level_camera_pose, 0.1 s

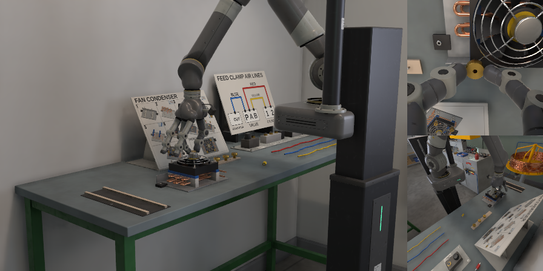R -40 360 1699, 0 100 0, -69 0 -73, 19, tips 0 -22 176, 30 108 170, 0 20 178, -30 110 168. Base. Camera 466, 0 18 98, 100 0 0
R490590675500600500431500427019t500500500i500500500m500500500r500500500 B500500500

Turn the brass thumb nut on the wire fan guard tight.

R490590675500600500407500464005t500503499i500497502m500493498r500496503
